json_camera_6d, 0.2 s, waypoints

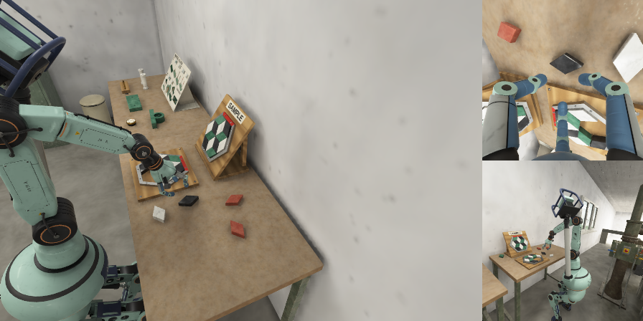R -256 102 1071, 33 58 75, -94 14 30, 58, tips 0 -36 146, 32 18 147, -32 19 147. Base. Camera 871, 3 -77 -63
{"arm": {"position": [-0.256, 0.102, 1.071], "rotation": [-0.068, 0.802, -0.594, -0.943, 0.143, 0.301], "gripper": 0.058, "thumb": [0.000, -0.036, 0.146], "index": [0.032, 0.018, 0.147], "middle": [-0.032, 0.019, 0.147]}, "base": [0.000, 0.000, 0.000]}

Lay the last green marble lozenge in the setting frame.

{"arm": {"position": [-0.257, 0.102, 1.073], "rotation": [-0.061, 0.803, -0.592, -0.943, 0.149, 0.299], "gripper": 0.058, "thumb": [0.000, -0.035, 0.146], "index": [0.032, 0.018, 0.147], "middle": [-0.032, 0.019, 0.147]}, "base": [0.001, 0.102, -0.003]}
